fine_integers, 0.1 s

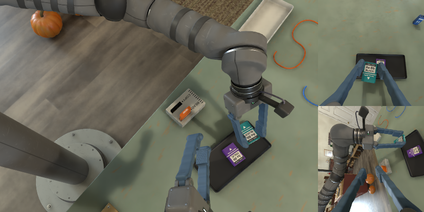R 608 -12 223, 5 91 -42, 48 -39 -79, 27. L 748 64 91, 28 -38 -88, -80 -60 0, 39. Camera 577 -141 759, -11 36 -93, 99 12 -7
60813,-1221,22257,-19670,-4669,-3744,2650,74802,6391,9067,25520,-12736,6344,3856

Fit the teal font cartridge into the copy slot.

63131,998,18953,-19771,-3205,-1694,2650,71503,7408,12199,23210,-14338,7055,3217
